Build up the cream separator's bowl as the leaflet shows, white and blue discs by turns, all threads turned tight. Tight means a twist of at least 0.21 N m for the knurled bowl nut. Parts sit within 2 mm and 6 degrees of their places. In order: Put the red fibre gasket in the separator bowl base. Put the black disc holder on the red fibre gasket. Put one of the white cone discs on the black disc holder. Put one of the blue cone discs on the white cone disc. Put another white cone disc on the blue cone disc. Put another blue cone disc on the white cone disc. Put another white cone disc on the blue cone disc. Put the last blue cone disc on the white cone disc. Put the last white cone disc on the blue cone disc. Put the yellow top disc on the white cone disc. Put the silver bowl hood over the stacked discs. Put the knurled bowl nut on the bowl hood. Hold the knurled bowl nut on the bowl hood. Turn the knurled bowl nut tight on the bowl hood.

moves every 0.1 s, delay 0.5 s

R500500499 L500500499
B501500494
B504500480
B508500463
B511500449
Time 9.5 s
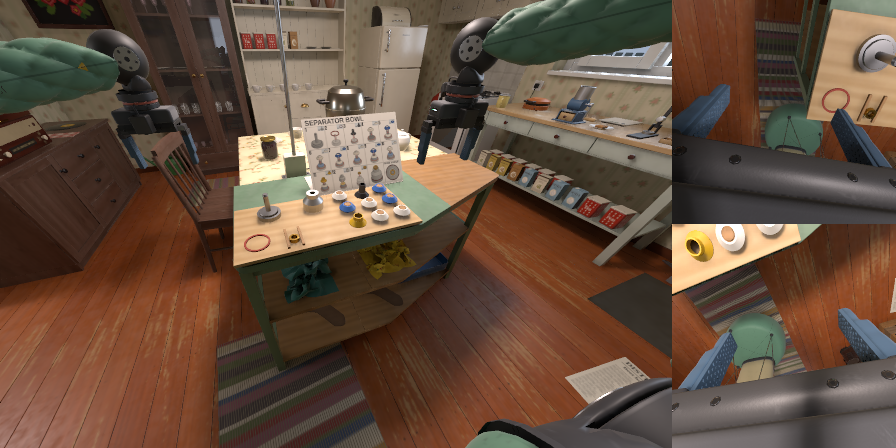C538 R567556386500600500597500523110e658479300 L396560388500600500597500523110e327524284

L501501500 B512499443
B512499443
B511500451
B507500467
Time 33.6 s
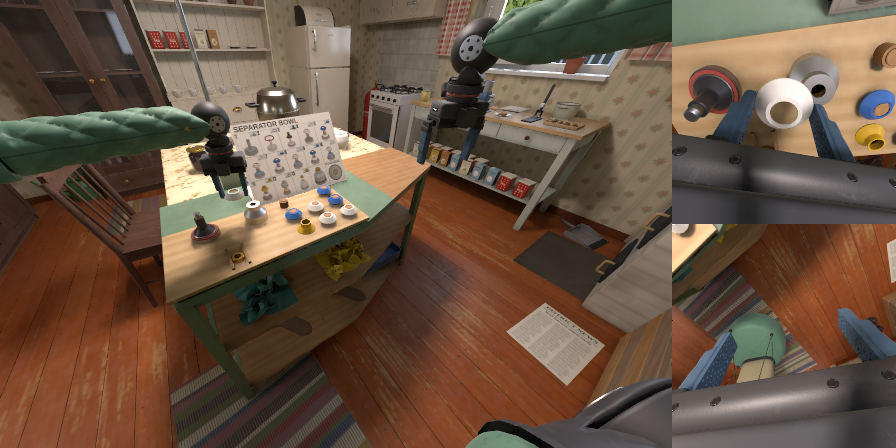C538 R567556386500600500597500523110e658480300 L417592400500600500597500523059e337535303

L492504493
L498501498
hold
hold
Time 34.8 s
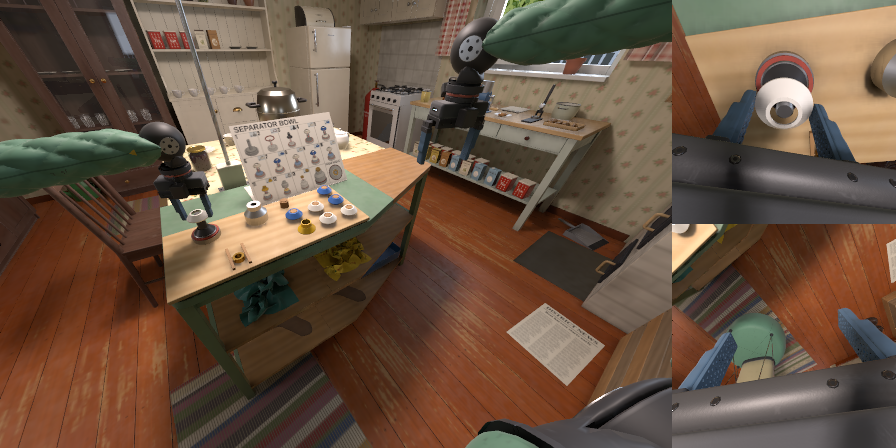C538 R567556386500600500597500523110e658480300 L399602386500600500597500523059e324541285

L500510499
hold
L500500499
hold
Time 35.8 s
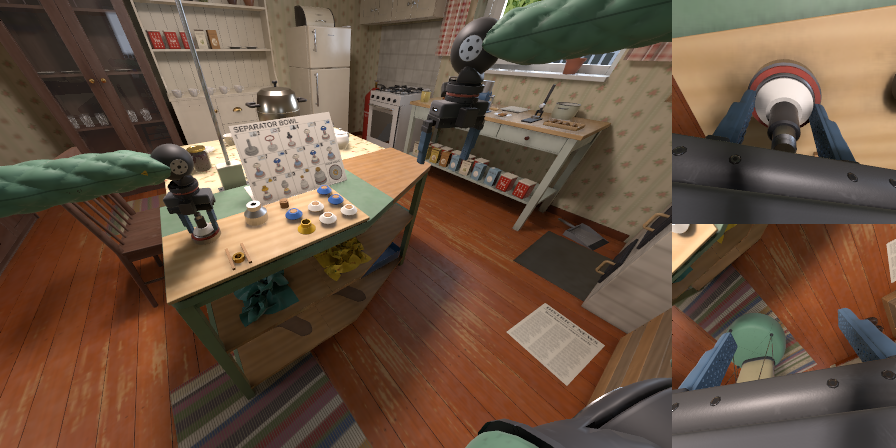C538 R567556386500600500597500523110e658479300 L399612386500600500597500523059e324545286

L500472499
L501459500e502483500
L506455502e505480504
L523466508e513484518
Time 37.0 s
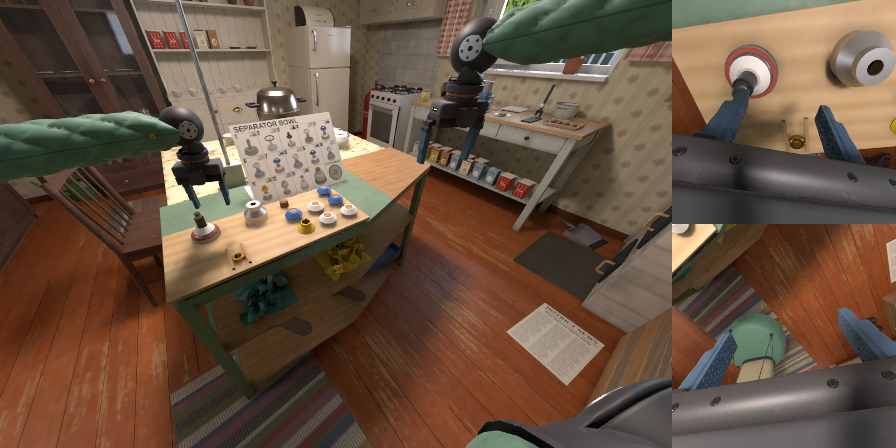C538 R567556386500600500597500523110e658479300 L417592392500600500597500523072e335534300

L548506517
L547512517
L541519515
L528525510
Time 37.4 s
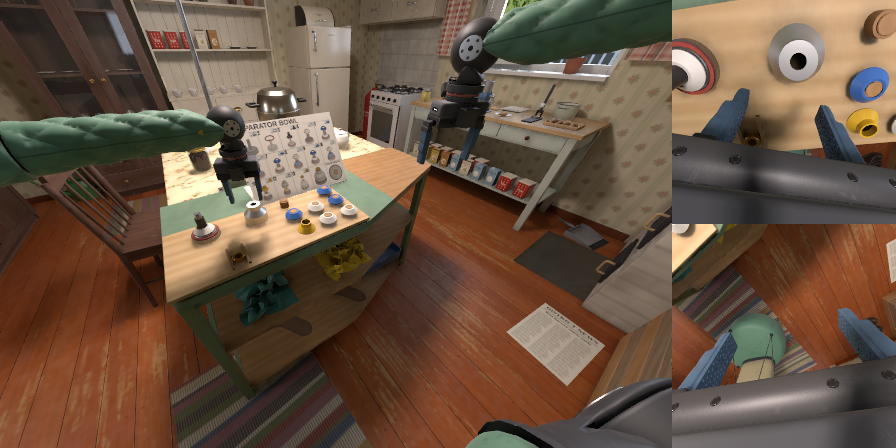C538 R567556386500600500597500523110e658479300 L438594401500600499597501523072e349534316

L513525504501500499500
L503516500
hold
hold
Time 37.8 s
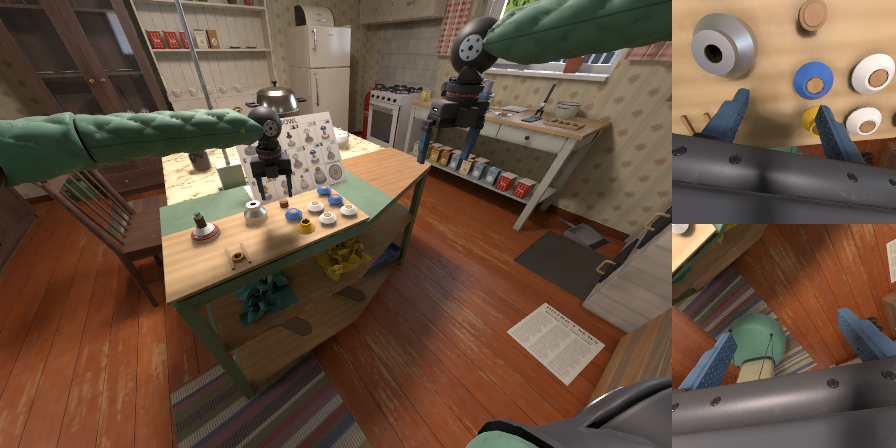C538 R567556386500600500597500523110e657479300 L459597408499600499597501523072e364536329

L500500499
L500502499
L499510499
L498519499e503506503
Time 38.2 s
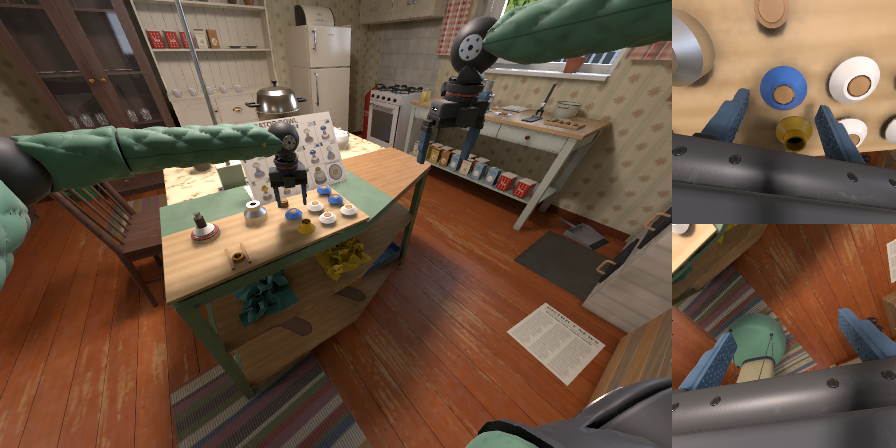C538 R567556385500600500597500523110e657479300 L465606410500600500597500523072e367539331

L499524499e504509504
L499522499
L499513499
hold
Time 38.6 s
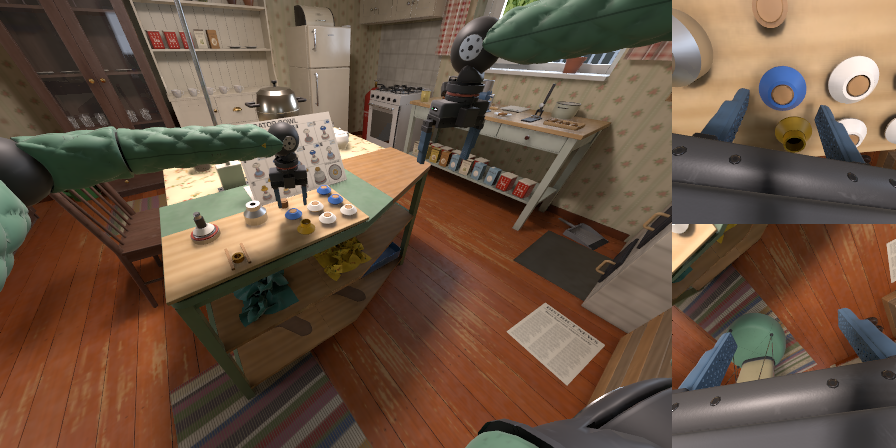C538 R567556386500600500597500523110e657479300 L465606410500600500597500523072e367540332

hold
hold
L500500499500500500483
hold
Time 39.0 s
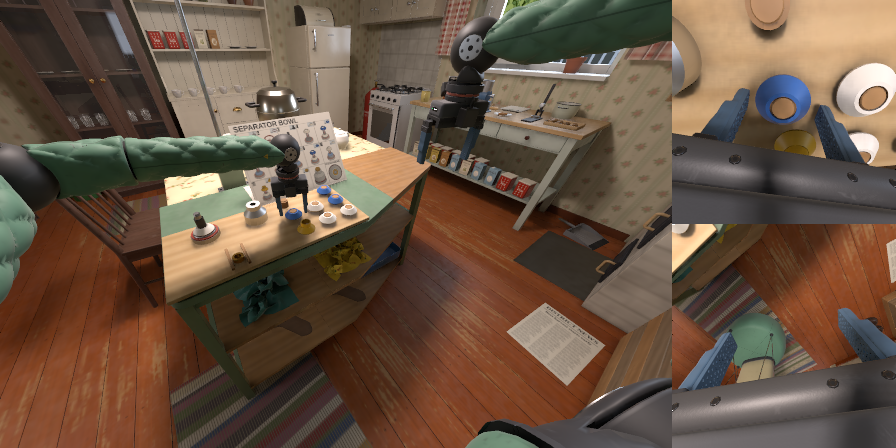C538 R567556386500600500597500523110e657479300 L464615410500600500597500523072e367543332

hold
hold
hold
hold
L499498499500500500494
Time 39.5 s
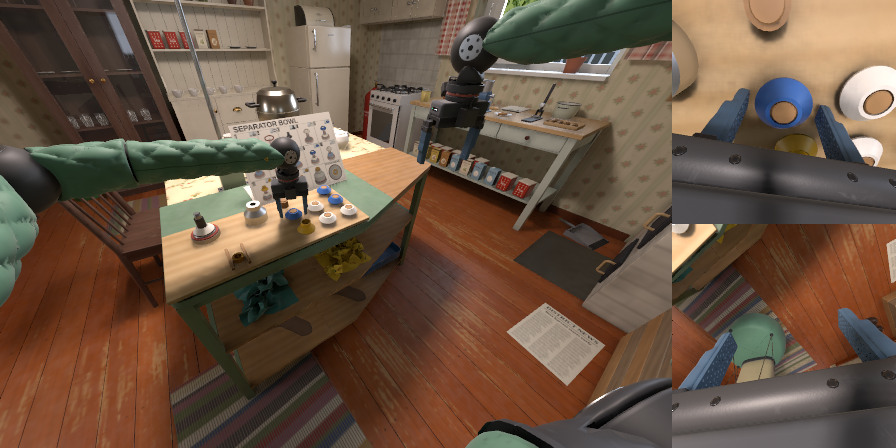C538 R567556386500600500597500523110e657479300 L465615411500600500597500523072e367543332

L499485499
L498470498
L492457496
L483454493
L468462487
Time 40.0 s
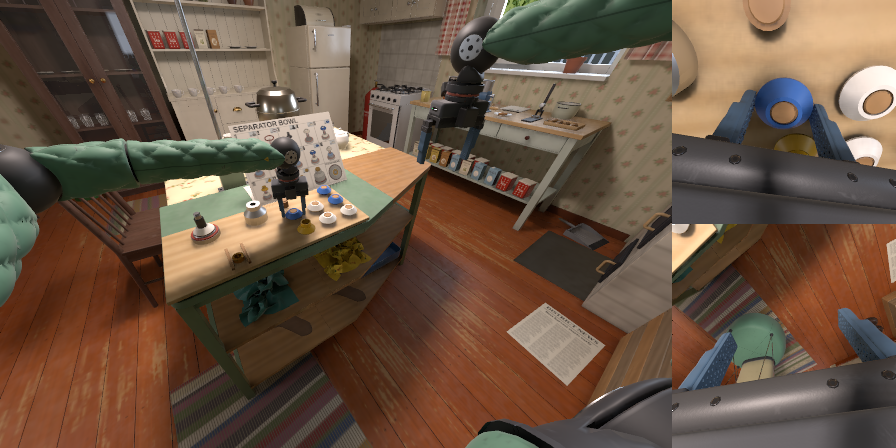C538 R567556386500600500597500523110e657479300 L465615410500600500597500523059e367543332

L456475482e468488473
L448489480e464494469
L447496480
L445500479
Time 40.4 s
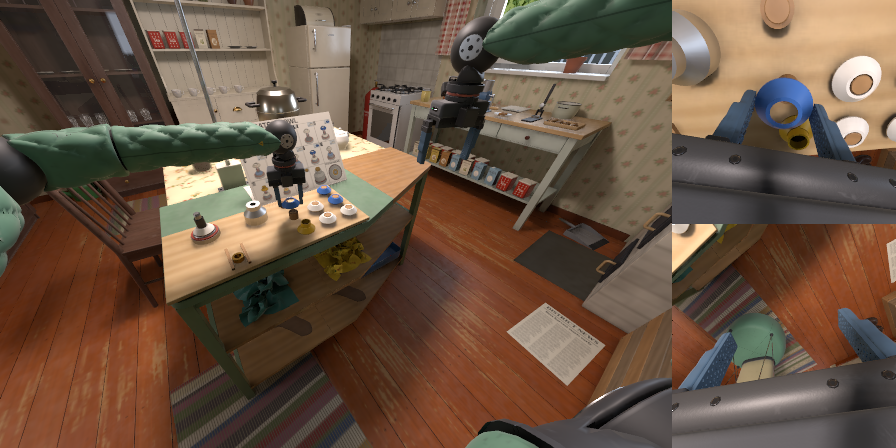C538 R567556385500600500597500523110e657479300 L461599409500600500597500523059e364536329

L447500479
L447501479e468503464
L447501479e470502463
L446500478e471504462
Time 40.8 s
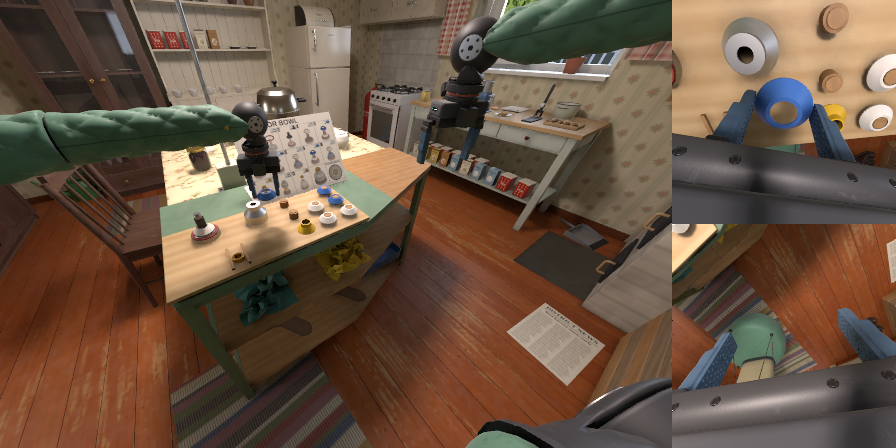C538 R567556386500600500597500523110e657479300 L441592402500600500597500523059e349533316

L448501479e474508464
L458504483e480506470
L469507488
L484505494
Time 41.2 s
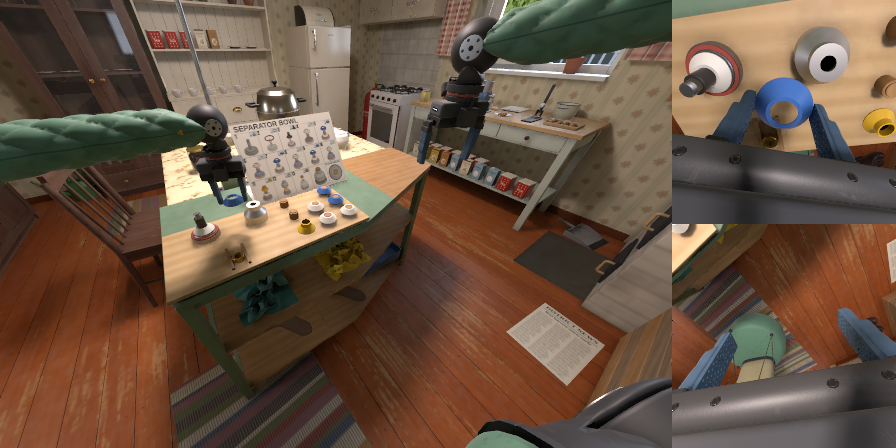C538 R567556386500600500597500523110e658480300 L418592393500600500597500523059e334534299

hold
hold
hold
L500513499
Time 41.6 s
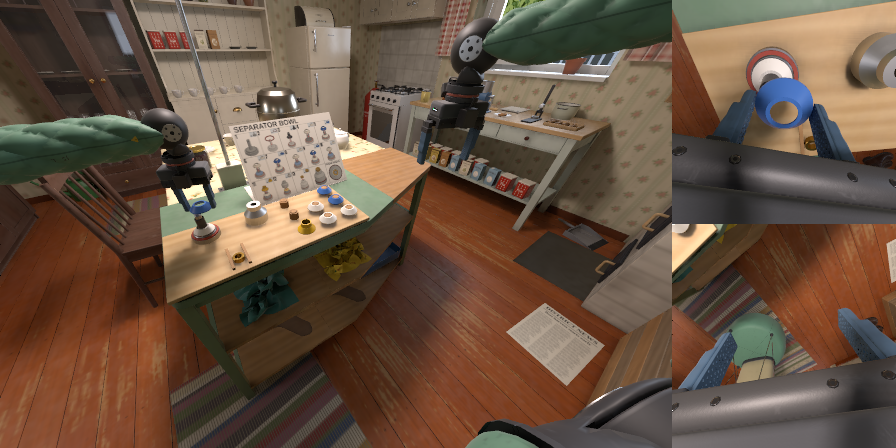C538 R567556386500600500597500523110e658480300 L400593386500600500597500523059e325537285

L500524498
L500527498
L500521499
L500519499
